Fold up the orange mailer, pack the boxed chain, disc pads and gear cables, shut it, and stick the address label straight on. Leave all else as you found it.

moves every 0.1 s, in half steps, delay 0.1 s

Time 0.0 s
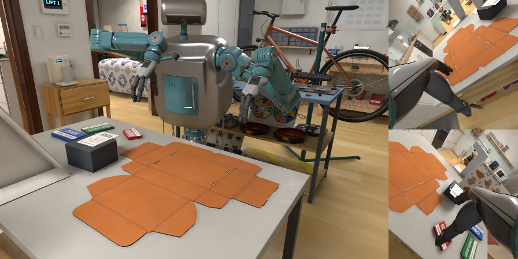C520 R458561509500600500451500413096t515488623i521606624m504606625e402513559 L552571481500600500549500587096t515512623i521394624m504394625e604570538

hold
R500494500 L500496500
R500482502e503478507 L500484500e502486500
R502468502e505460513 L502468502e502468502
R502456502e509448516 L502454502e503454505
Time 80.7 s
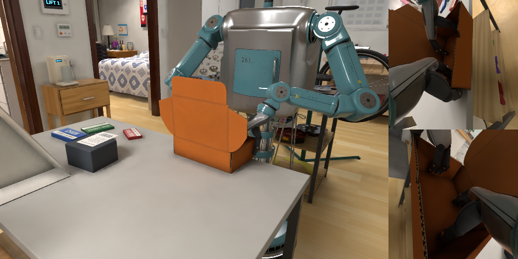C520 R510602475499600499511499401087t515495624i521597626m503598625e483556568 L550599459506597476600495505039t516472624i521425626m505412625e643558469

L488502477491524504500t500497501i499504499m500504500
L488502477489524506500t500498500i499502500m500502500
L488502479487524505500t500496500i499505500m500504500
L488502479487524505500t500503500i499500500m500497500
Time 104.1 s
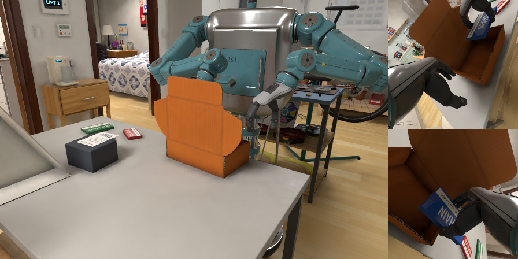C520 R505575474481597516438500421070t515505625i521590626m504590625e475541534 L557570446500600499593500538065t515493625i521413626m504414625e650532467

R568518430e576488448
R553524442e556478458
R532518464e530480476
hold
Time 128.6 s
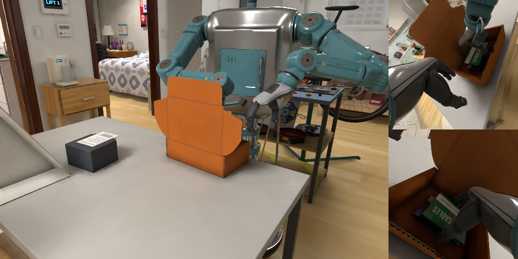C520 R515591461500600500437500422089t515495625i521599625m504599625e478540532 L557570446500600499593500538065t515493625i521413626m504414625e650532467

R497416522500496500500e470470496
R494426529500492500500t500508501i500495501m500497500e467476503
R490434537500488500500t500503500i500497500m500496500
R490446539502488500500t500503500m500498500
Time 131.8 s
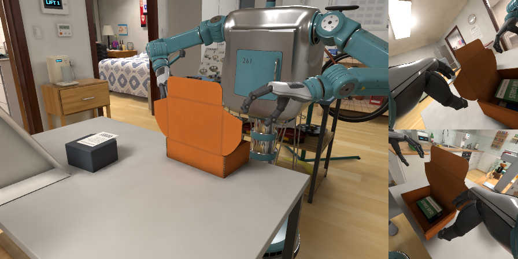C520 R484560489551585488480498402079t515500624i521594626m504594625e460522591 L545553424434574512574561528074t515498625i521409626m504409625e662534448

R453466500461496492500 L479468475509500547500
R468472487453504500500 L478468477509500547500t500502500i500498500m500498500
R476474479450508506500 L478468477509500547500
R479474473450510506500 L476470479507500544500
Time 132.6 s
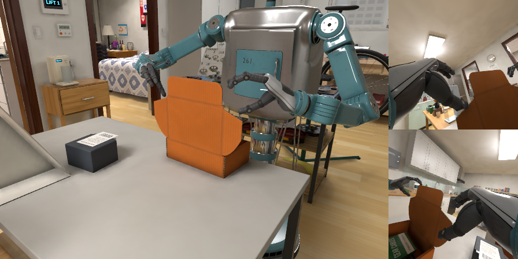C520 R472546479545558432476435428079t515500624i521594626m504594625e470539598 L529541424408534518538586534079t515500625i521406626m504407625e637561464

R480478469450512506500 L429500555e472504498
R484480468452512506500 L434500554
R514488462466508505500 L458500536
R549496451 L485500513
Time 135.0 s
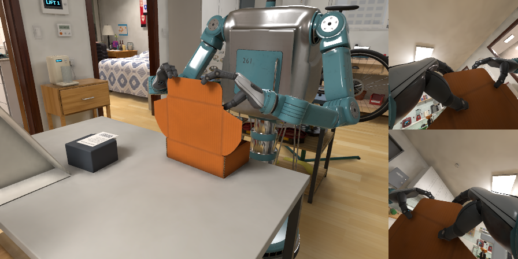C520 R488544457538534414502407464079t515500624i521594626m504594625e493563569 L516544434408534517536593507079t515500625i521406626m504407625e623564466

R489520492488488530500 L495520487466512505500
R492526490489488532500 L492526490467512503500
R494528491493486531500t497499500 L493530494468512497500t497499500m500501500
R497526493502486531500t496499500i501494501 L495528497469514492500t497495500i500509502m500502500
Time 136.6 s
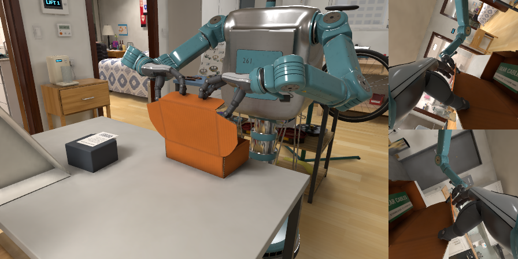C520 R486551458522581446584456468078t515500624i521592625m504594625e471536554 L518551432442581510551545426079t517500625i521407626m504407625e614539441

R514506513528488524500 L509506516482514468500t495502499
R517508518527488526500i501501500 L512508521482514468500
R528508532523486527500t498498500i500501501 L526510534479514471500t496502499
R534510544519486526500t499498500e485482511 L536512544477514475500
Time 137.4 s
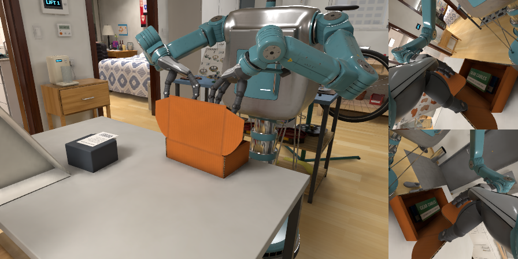C520 R493554468503596471596490473081t514499624i521593626m504595625e468529552 L526554441471596496548511413082t513502624i522407626m504404625e613531437

Lt502498501m501503501
R500500500504500503500 L500502498498500498500
R500496502514500509500t501500500 L504496499495500485500
R499492506525500517500 L508492500490498471500m501504501
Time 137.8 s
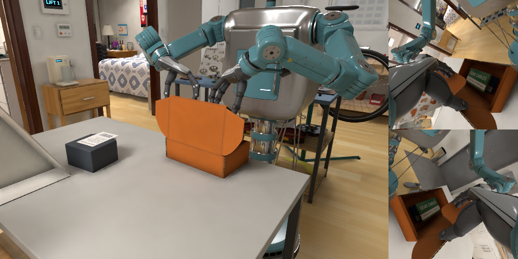C520 R493554468501596474596491473080t514499624i521594626m504594626e468527550 L527554441473596495548509413080t515500625i521406626m504404625e612530436

R498490510530500521500m500499500 L511490498487498465500m501504500
R496490509532498521500 L513492499487500465500
R492492507529492518500m500499499 L511494494490506467500m500503500
R487494501526484514500 L508496489496516473500
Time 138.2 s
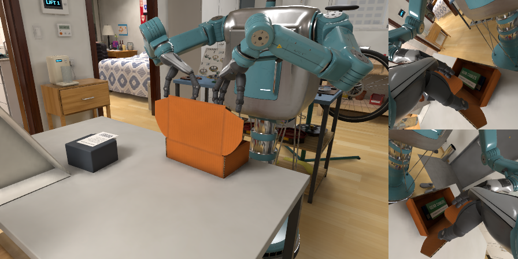C520 R491552471488599495596511475079t515499624i521594626m504594626e469520542 L530552441497599486548489413079t515500625i521406626m505407625e604522435

R484496501523474507500 L505498487501524476500m499502500
R482498498520470502500 L501498484503530478500m499501500e451460508
R482500496520468500500 L502500482504532480500e452450506
R484500497518468502500m500501501e530456453 L502500480504532482500m499500500e455448509
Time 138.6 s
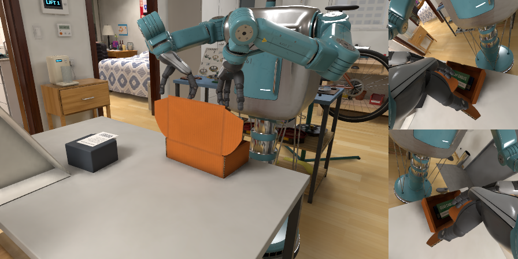C520 R488551471484598508598517496079t515499624i521594626m504593625e475513531 L532551438512598486528483406078t515500625i521406626m504408625e594514437

R486502499511472498500e521460470 L504502482506526491500e468462508
R484504501502480490500e509474486 L503506486508520500500e485478505
R487510501492490482500 L504512491514512513500e508498493
R492514500483496474500 L502514490519504524500m500500501e529518488
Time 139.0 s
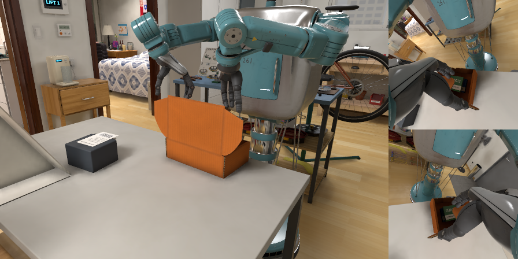C520 R485551472487599511598512515080t515499624i521594626m504594626e477508528 L532551435514599490510488401079t515500625i521406626m504407625e590509437

R494516501477500471500 L504516493523500529500m500500501
R494516501477502473500m500499499 L503518495521498529500
R498516502477508481500 L500520500513490525500
R504524499482518488500t500502501 L499528504508482520500t500498500m500500499
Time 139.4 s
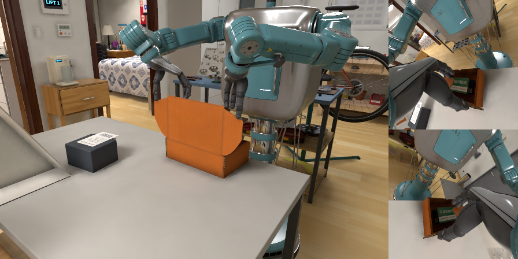C520 R484554471506600494599495514081t515498624i521594626m504594625e472514535 L532553434493600504511504401082t515503624i521406626m504407626e599514435

R509524496486528497500 L496534509501474515500t501496500
R513520495489534504500t501503501 L494538511498468510500t502493501
R511518494492536511500t502504501 L493540513497466505500t503492501m500499500
R508516491495536513500t502505501m499499501 L491542512496466501500t504491501
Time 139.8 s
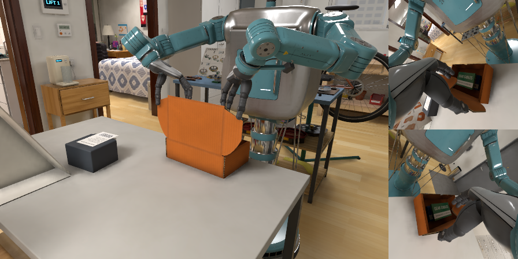C520 R487557471504598483600495495082t514497624i521594626m505594625e467521546 L531554435482598495530501405084t512505623i521406626m504407625e611519432

R506516489499536514500i500499500m499498501 L490544508496466497500t506490501
R506514489501536515500t502508501i500496500m499496500 L489542506497466495500t507489502
R508512491498538512500t502512501i500494500m499496500 L492542511500466500500t508489502
R509510496492538507500t502510501 L495540513505466507500t509488502
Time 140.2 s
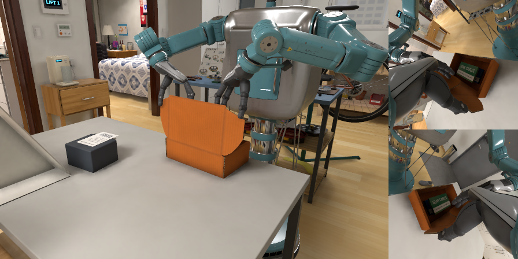C520 R487559470488598483595506470077t514500625i521591626m505592625e465522551 L530556436487597479554489416084t511505623i521406626m504406625e615519432

R513508499489538502500t501507500m499497500 L499538516506466509500t510486502
R515506499489538502500t501503500 L499538516508466512500t511484502
R521506496488536500500t501501500i500501500 L494536521509466516500t512483502
R528504494486532497500t501500500i500502500 L488532528510468519500t512482502
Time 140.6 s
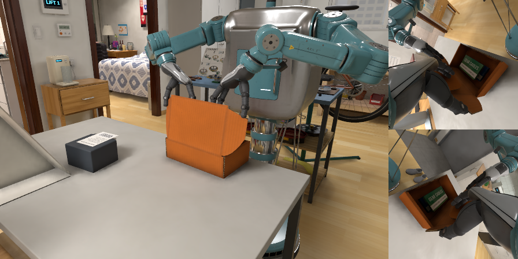C520 R490561470480596480583506445070t514504625i521588626m505589625e463525559 L530557439487595471574490434085t512506623i521406626m505407625e622522432

R527498496488516489500t501500500m499501500 L488524528517486518500t510482502
R523492497490496481500i500502500 L490516527525508519500t507481501
R519490496489482475500t502503501 L490514520530520523500t505480501
R517490495487478473500 L490512516532524525500t501479501
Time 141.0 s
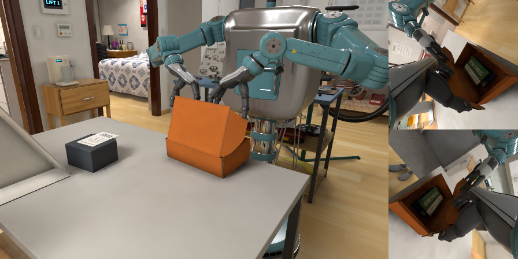C520 R496560470488596474580494440078t513497624i521590626m505588625e463528563 L529557445480596478578503438084t523505624i521406626m504406625e625525433

R511490496488480469500 L492512511534522525500t498480501
R507490495488484467500t502508501 L493510503534518525500
R501488496489488465500 L496496501535512526500t494493501
R502486498488490467500t500505501i500503500m500504501 L497490504534510523500t493495501
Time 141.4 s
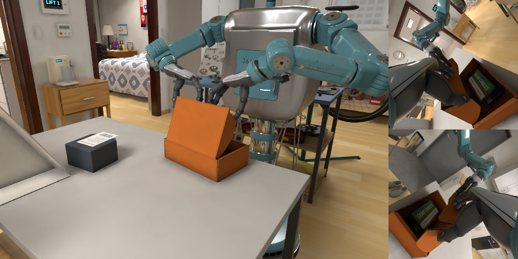C520 R498558470513593465583471452081t515494624i521590626m504590625e465533565 L527557447465594502568527431071t523492625i521406626m504406625e628531435

R502490498492494478500t500507501 L495496505521508517500t492495501
Rt500508501m500503500 Lt494495500
Rt500510502i500501500 Lt497496500
Rt500511501 L497502504t498497500
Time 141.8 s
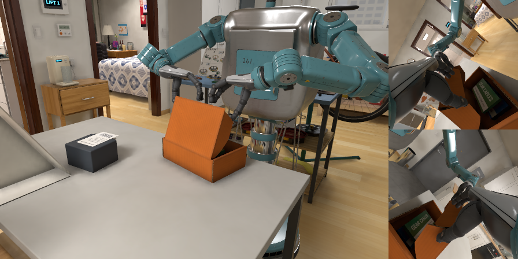C520 R499556470525589462580459456084t515494624i521593626m504594625e466535565 L527556447457589515562541433074t514495625i521406626m504406625e629533437

Rt500511501 Lt499498500
Rt500511501 Lt499499500
Rt499510501 Lt500499500
Rt499510501 Lt500499500
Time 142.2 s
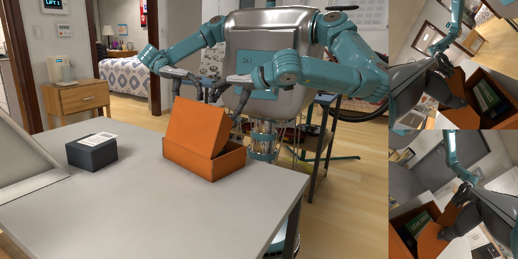C520 R499556470525589462580459456080t516498624i521594626m504594625e466535565 L527556448457589515562541433075t514496625i521406626m504406625e629533437

Lt501500500
Lt501500500
Lt501501500
hold
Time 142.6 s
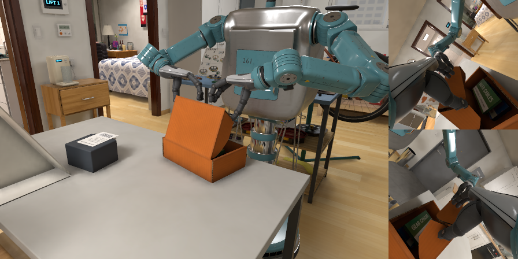C520 R499556470525589462580459456078t515500624i521594626m504594625e466535565 L527556448457589515562541433077t515498625i521406626m504406625e629533437

R500498498497500495500 L498504498508500502500t500501500
R494498501491506484500 L497504487521502506500
R487500503487512473500 L497504477532504511500
R483500503484514468500t499506500 L494506470538506514500t499500499
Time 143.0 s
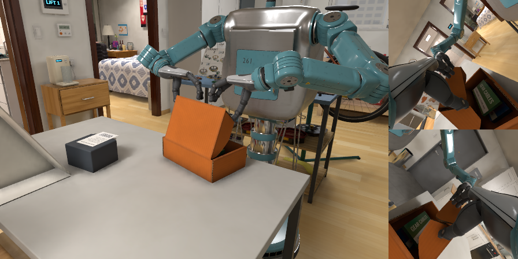C520 R498556470530586458575451455077t515502625i521594626m504594625e468538569 L527555446455586523560548437079t516499625i521406626m504406625e627536438

R483498503486516469500t499505500 L494506470538504512500t499501499
R485500501492516468500t499504500 L493504474537500510500
R486500499496518469500t499502500 L491504476536496505500
R487500495503520468500 L488504479535488499500
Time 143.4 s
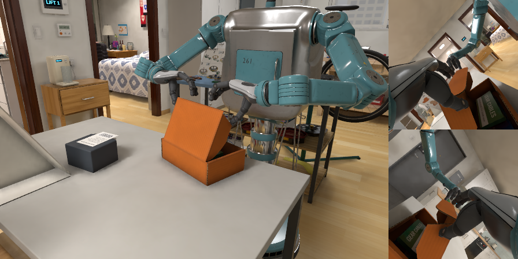C520 R496556470543573448556433451075t514504625i521594626m504594625e471545574 L526555441450574545555567451078t516499624i521406626m504406625e621540440

R485500493507520469500t500500501e509510516 L486502481536482495500t498502500
R486500491508520469500t500499500 L486502481534482493500
R487502493508520469500t501499500 L484502480534482493500
R487504493508520469500t501499500 L484504480534480493500t497502500
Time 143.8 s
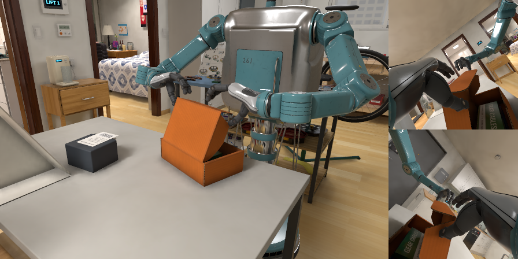C520 R493555469551565444531425441076t514502625i521594626m504594625e473547578 L523555437447564556563574476079t517500624i521406626m504406625e619542442

R488502491508520469500t501499500 L483504482528480492500t496502500
R488502491508522469500t501499500 L486504491513486486500
R491502492510520473500 L487504501498490481500
R498504491517514489500 L486506507484494476500t495500500e516474481
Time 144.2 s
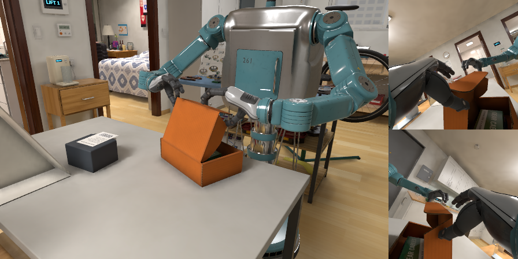C520 R490555467556557440504425433079t514500624i521594626m504594625e475549581 L520555434446560559571570494081t517502624i521406626m504406625e620542442

R506504489521508506500 L487508512477496475500
R511504488525506517500 L487510512473498474500t495499500
R513506488528504522500t502501500 L489508512476498477500t496499500
R513508488530502525500t502501500e450412475 L492502507486498487500t499498500
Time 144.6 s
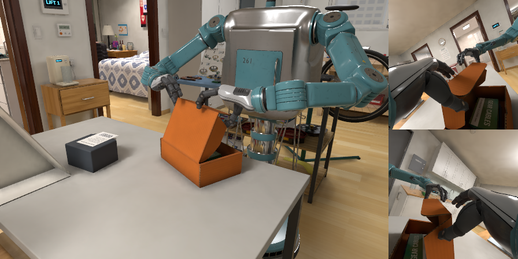C520 R491556466549569447504438422079t514500624i521594626m504594625e466537580 L518557436458578546583554486081t512501624i521405626m504406625e622535437

R510506490524502521500e461420471 Lt502499500
R505504495514502511500e481458484 Lt504499500i500502500
R502502498 Li500503500
hold
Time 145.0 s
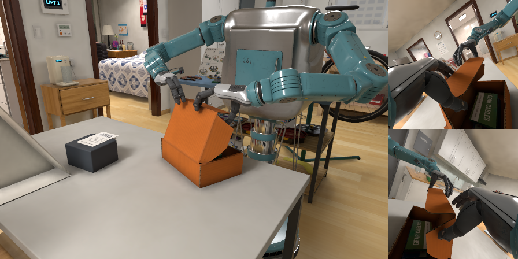C520 R492558464539582457509450414080t515499624i521594626m504594625e461527576 L518558437460581542585550484080t514500624i521404625m504406625e622534437

Lt502499500i501503500
Rt501502501 Li501503500
Li501504500
R502500498500500500500 L504500501 B500501498
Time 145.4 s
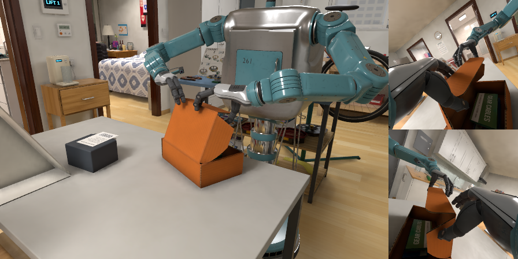C520 R492558464539582457509450414080t515499624i521594626m504594625e461527576 L518558437460581542585550484080t516500624i521405625m504406625e622534437

R505502497500498500500 L508500502500498500500i500503501 B501503494
R507500495500496500500 L510500502500496500500t500499501i500503501 B502504491
R508500493500496500500 L512502500500496500500 B502505489
R508500493500494500500 L514502501498496500500t499499501 B502507487
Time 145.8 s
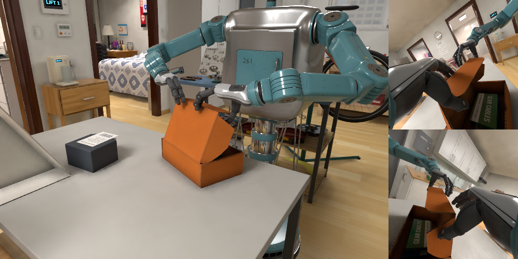C520 R492558464539582458509451413079t515500625i521594626m504594625e463528576 L518558437460581542585550485081t516501624i521406625m504406625e623534435

R509502494500494500500t501502500 L516502503498494500500i501504501 B503508484
R512502492500494500500 L518502502500494498500t500497500 B503509482
R512502492498492500500 L518502502500492498500t500496500 B503510480
R514500493498492500500t501502500 L520502504500492500500 B504511479
